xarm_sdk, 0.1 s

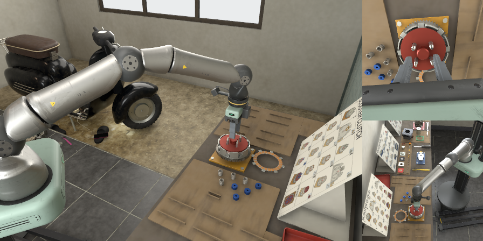R 747 14 900, -1 0 -100, 76 65 -1, 40. Base. Camera 289 -691 1506, 28 78 -56, 94 -35 -3
arm.set_servo_cartesian([746.7, 14.1, 899.8, -179.6, -0.1, 130.9])
arm.set_gripper_position(306)
base.move(0.0, 0.0, 0.0)

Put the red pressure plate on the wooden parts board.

arm.set_servo_cartesian([747.6, 14.8, 874.3, -179.8, 0.0, 130.5])
base.move(0.1, 0.0, 0.0)
